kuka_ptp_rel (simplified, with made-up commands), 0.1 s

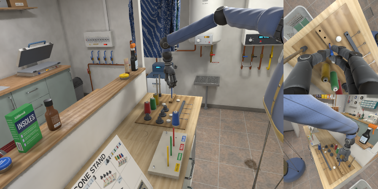R joints 103 62 -129 76 -71 13 -37, 720 -726 1005, -10 0 -99, -76 65 8, 0, tips 0 -11 176, 15 9 178, -15 3 176. Torso joints 884. Base. Camera 376 784 1600, 35 -85 -39, -94 -35 -7

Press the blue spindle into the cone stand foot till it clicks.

PTP_REL {A1 1.09, A2 0.39, A3 0.41, A4 1.18, A5 -1.27, A6 -0.33, A7 0.50}
